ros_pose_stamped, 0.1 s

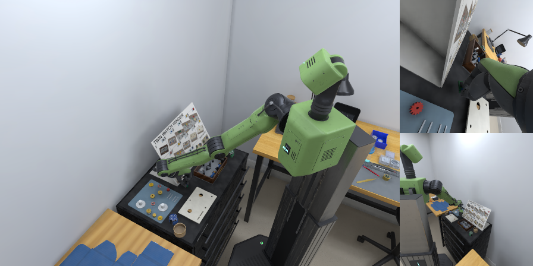R 407 -372 919, -18 28 -94, -87 -48 2, 0, tips 15 36 124, 17 54 126, 7 44 66, -10 41 58. Base. Camera 752 560 2147, -31 -69 -66, -92 40 2
pose: {position: {x: 0.4067, y: -0.3720, z: 0.9195}, orientation: {x: -0.848, y: 0.502, z: 0.151, w: 0.075}}
gripper: {position: 0.0000}
thumb: {thumb_x: 0.0149, thumb_y: 0.0362, thumb_z: 0.1242}
index: {index_x: 0.0170, index_y: 0.0542, index_z: 0.1260}
middle: {middle_x: 0.0067, middle_y: 0.0442, middle_z: 0.0658}
ring: {ring_x: -0.0096, ring_y: 0.0407, ring_z: 0.0580}
base: {forward: 0.0000, left: 0.0000, turn_left: 0.000}

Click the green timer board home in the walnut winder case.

pose: {position: {x: 0.4079, y: -0.3730, z: 0.9440}, orientation: {x: -0.836, y: 0.501, z: 0.202, w: 0.095}}
thumb: {thumb_x: 0.0159, thumb_y: 0.0417, thumb_z: 0.1227}
index: {index_x: 0.0171, index_y: 0.0492, index_z: 0.1240}
ring: {ring_x: -0.0096, ring_y: 0.0411, ring_z: 0.0575}
